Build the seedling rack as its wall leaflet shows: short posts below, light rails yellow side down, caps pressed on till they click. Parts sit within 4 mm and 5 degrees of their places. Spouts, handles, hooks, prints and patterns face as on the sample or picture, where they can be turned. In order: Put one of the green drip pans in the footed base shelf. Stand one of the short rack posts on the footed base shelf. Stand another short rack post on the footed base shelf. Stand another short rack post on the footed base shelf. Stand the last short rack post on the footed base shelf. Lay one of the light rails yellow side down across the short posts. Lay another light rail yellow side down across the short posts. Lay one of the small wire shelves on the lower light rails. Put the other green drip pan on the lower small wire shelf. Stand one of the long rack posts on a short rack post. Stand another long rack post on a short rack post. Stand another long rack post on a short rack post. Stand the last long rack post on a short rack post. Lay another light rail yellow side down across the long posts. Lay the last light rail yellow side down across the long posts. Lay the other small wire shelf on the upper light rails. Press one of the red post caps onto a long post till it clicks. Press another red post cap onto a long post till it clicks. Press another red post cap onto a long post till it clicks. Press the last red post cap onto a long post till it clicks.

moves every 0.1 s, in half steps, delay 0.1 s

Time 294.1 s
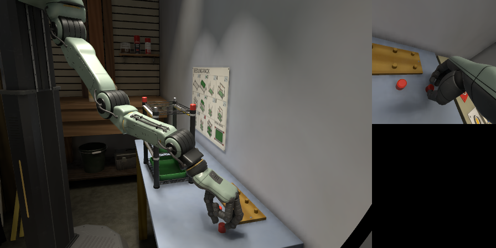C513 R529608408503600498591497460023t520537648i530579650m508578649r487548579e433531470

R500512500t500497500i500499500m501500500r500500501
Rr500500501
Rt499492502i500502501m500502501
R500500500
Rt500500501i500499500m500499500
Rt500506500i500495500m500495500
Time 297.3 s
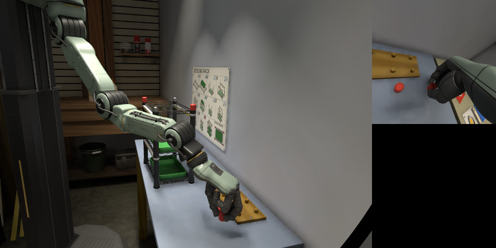C513 R529600408503600498591497460014t519540648i531574650m508573649r487551567e432532471

R500452500e498460500
R500448500e498460500
R498456500e498460500
R500460500e500458500
R500462500e500460500
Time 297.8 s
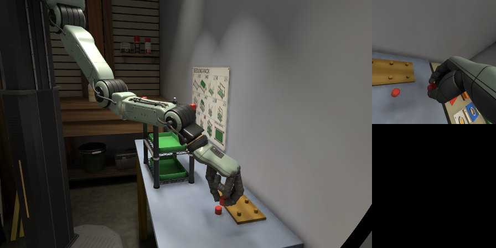C513 R529587408503600498591497460014t519540648i531574650m508573649r487551567e432521471

R500460500e500460500
R500460500e500460500
R500460500e500460500
R500460502e500460500
R500460502e500460500
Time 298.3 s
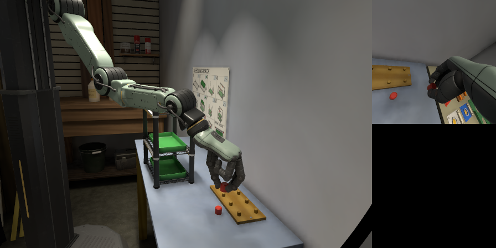C513 R529577408503600498591497460014t519540648i531574650m508573649r487551567e432510471

R500462500e500460500
R500464500e500460498
R500470500e500458498
R500484500e500470498
hold
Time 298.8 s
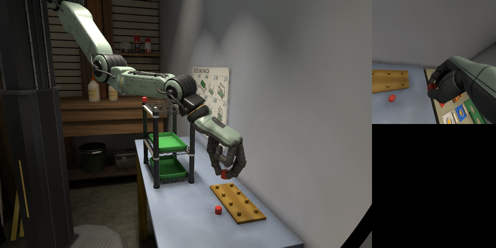C513 R529567408503600498591497460014t519540648i531574650m508573649r487551567e432499471

hold
hold
hold
R495488512
R487476529
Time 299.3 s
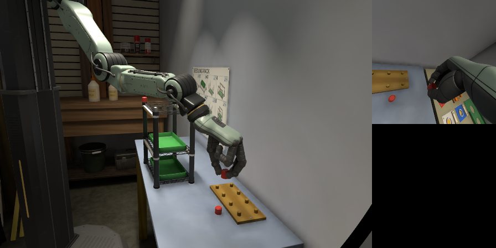C513 R529567408503600498591497460014t519540648i531574650m508573649r487551567e432498471

R480466543500498500500
R476458551
R475452557502498500500
R473448565
R469446571502496502500
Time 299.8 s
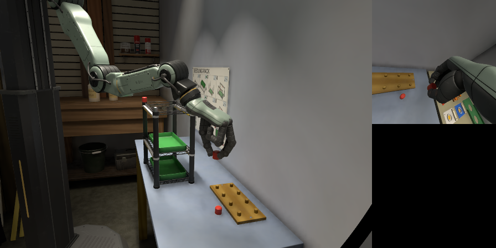C513 R523556422504600498592496461014t519540648i531574650m508573649r487551567e424509481

R465442576500496502500
R466438582500496502500
R466438584502496502500
R466440584502496502500
R466442584502496502500
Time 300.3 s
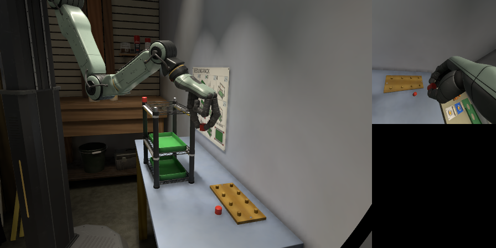C513 R514540443504600498593496464014t519540648i531574650m508573649r487551567e416517492

R466444586502496502500
R466446590502496502500
R466450592502496502500
R468454594502496502500
R468460598502496504500
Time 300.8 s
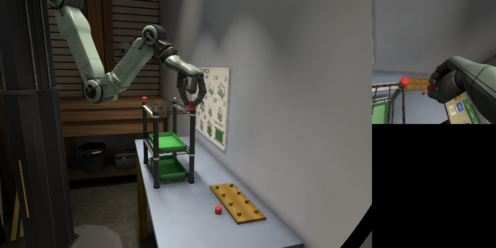C513 R505526465504600498594495466014t519540648i531574650m508573649r487551567e411522501

R470468599502496504500
R473478603502496502500
R475486605502496502500
R475494607502496502500
R477500607502496502500
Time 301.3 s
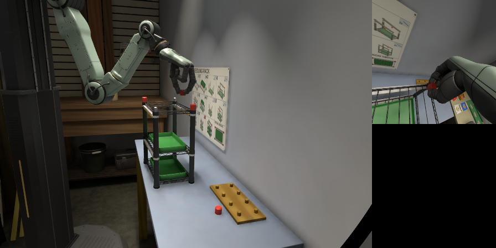C513 R496519495503600499595497469014t519540648i531574650m508573649r487551567e407524511

R479504607502496502500
R481506607502496502500
R481508607500496502500
R481510605500496500500
R481512603502496500500
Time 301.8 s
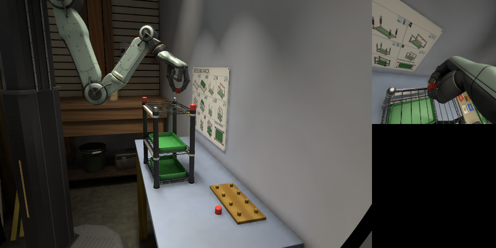C513 R491520524502600499596497473014t519540648i531574650m508573649r487551567e401526521

R482512597502496502500
R486510583502496502500
R489508561
R494506536
R497502514
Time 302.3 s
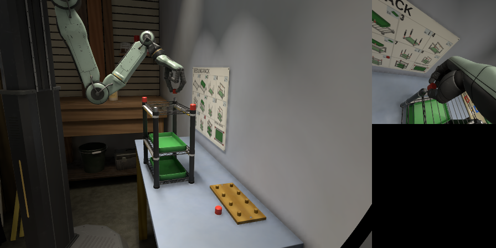C513 R486523546502600499597498475014t519540648i531574650m508573649r487551567e398527527

hold
hold
R500500500
hold
hold
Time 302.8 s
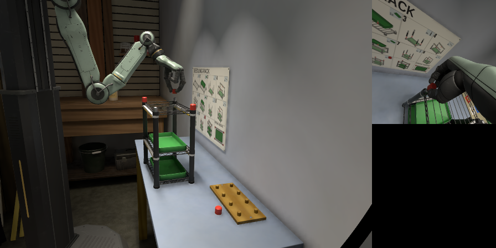C513 R486523547502600500597498475014t519540648i531574650m508573649r487551567e398527528

hold
R502510498502500500500t502517495i498490497m500492497
R502520496504500498500t503526490i498486495m499488494
R500524496t503527490i498485495m499487494
R498522498
R500520500t503527490
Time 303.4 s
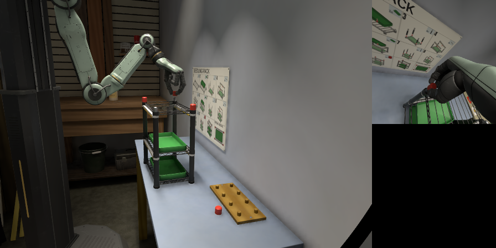C513 R486526547503600501597498475013t519541648i531573649m507573649r487551567e395528526

R500518500
R500518500
R500516500
hold
R500502500
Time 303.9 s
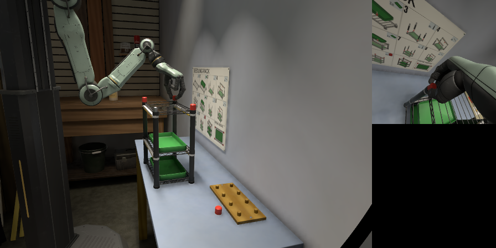C513 R486532547503600501597498475012t519541648i531573649m507573649r487551567e391528525

hold
hold
R500508500
R500518500
R498524498
R500528498
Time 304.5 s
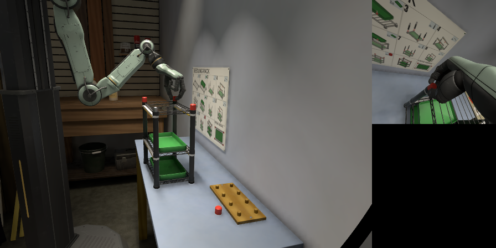C513 R486533547504600502597497475012t519541648i531572649m507572649r487551567e390528525

R500528500t504528489i497487496
R500526500
hold
hold
R500512500t502521493i498490497m500491497
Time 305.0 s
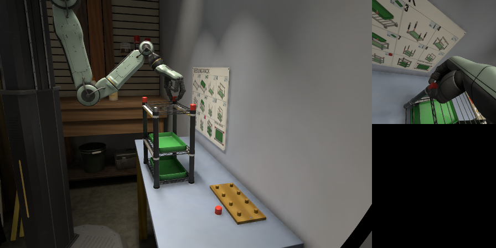C513 R486533547505600502597496475012t519541648i531572649m507572648r487551567e389529524

R500500500500500504500t501507498i499497499m500497499
R502500500t500499500i500500499m500500499
Ri500501500m500500499
Rt500500499m500501500
Ri500501500m500501500
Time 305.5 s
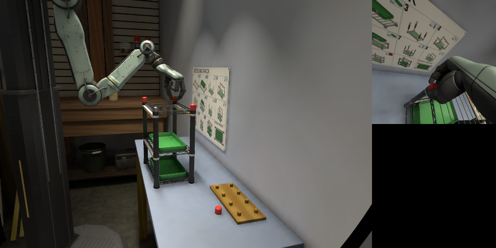C513 R487533547503600502597497475016t519539649i531573649m507573648r487551567e390529525

Rt500498500i500503500m500503501
Rt500492500i500507500m500508501r500499503
R500500500t500491500i499507500m501509501r500497507
Rt500494500i499504500m501506501r500497508
R498494500t500498500r500498507
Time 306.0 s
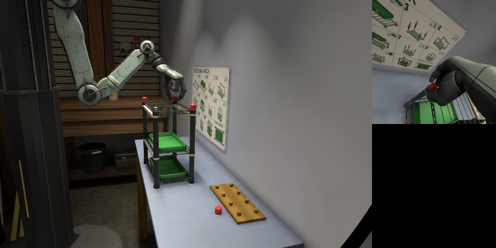C513 R486533547503600502597498475029t519532648i531580650m507581649r487550570e390528524

R500480500t500499500i500501500r500500505
R502460498r500500504
R504440492500498500500
R505432482
R509436468500496500500
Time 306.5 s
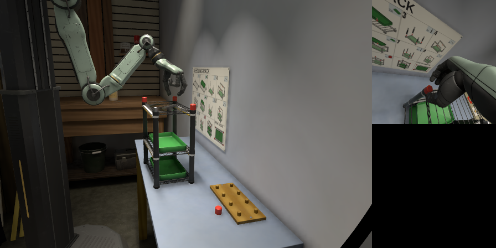C513 R486525546503600502597497476034t519530648i531582650m508583650r487548579e396527526

R514446451500496498500
R521462429498496498500
R526476413498494498500
R530486403500494498500
R529494397500494500500
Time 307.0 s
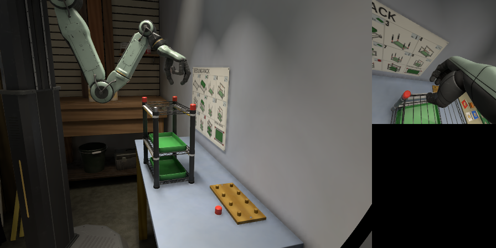C513 R491512531505600502598496480034t519530648i531582650m508583650r487548580e407525523

R529502397498494500500
R529510399498496500500
R530516401498496500500
R532520400498496500500
R532528402498496500500
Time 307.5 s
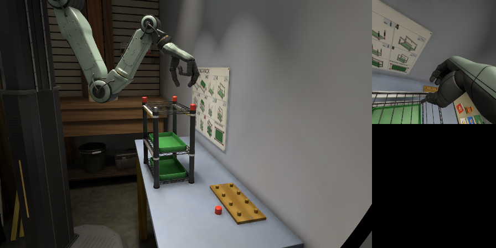C513 R499513503504600502599496485034t519530648i531582650m508583650r487548580e412523512

R530534405498496500500
R530540407498496498500
R532548410498494498500
R532556416
R532562420498496500500
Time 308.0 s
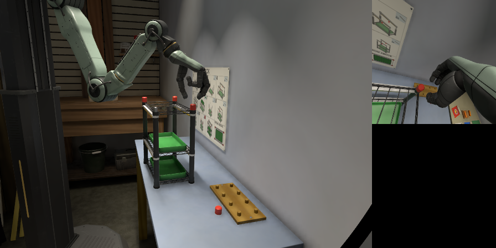C513 R507522479503600501599497490034t519530648i531582650m508583650r487548580e414520501

R533568426498496500500
R533572430498496498500
R531576433498496498500
R531578435498496498500
R533578438498496498500
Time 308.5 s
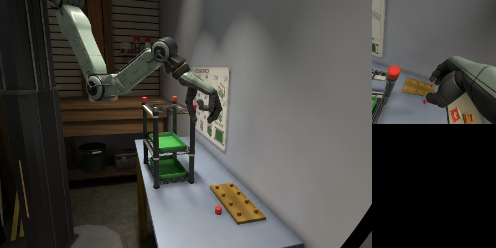C513 R516542455502600501600498495034t519530648i531582650m508583650r487548580e417517493

R533580440498496498500
R532576445498496498500
R528572449498496498500
R526566455498496498500
R524560459
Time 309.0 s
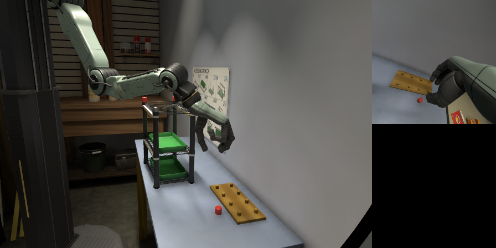C513 R525563439503600501600497499034t519530648i531582650m508583650r487548580e423511484

R521550467498498498500
R515538475498498498500
R509524488
hold
R502500502
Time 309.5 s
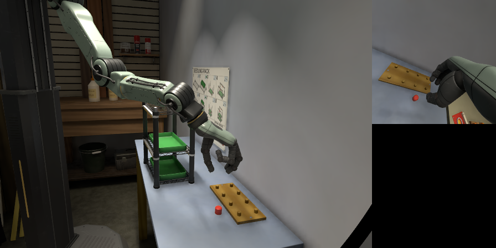C513 R529574430503600501600497501034t519530648i531582650m508583650r487548580e430502476

hold
hold
R500506502
R500516502e500514500
R500530500e500532500
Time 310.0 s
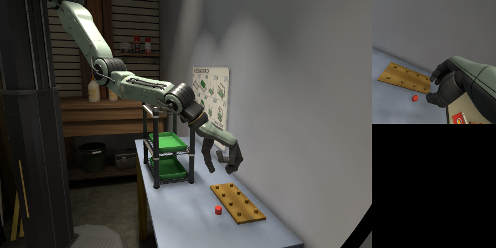C513 R530575430504600500600496501034t519530648i531582650m508583650r487548580e430502476

R500544500e500542500
R500552500e502540498
R502546500e502538500
R500542500e500540500
R500538500e500542500
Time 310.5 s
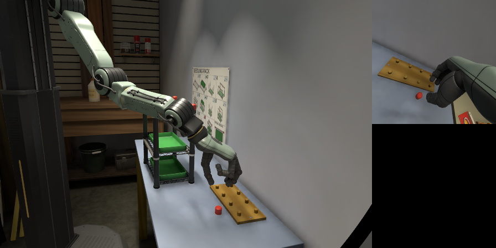C513 R530587430504600500600496501034t519530648i531582650m508583650r487548580e431512476

R500540500e500542500
R500542500e500542500
R500540502e498542502
R500530500e496544502
Re498530502
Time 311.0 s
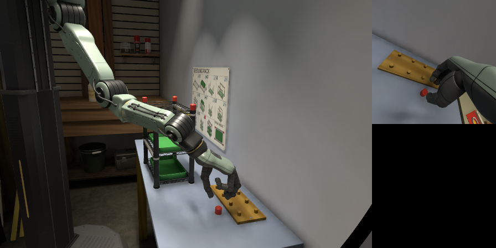C513 R530598430504600500600496501034t519530648i531582650m508583650r487548580e431523476

hold
R500498500
hold
hold
R500504500
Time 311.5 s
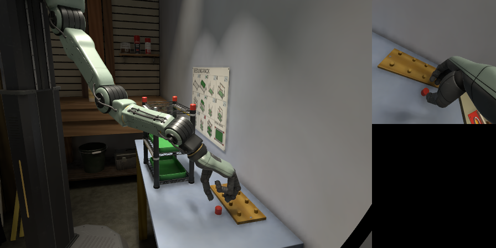C513 R530600430504600500600496501034t519530648i531582650m508583650r487548580e430527476

R498504500
R498502500498498500500
hold
R500500502500500500500
hold
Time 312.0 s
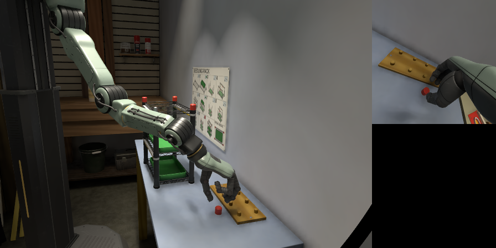C513 R529600430504600500600496502034t519530648i531582650m508583650r487548580e430527476

R500500500
hold
R500502500t500501500i500499500m500499500
R500512502t500504500i500496500m500496500
R498526502t501506499i500498499m500497499r500500499
R498536502t500499500i500500501m500499500r500501500
R498538500t500501501i500499501m500499501
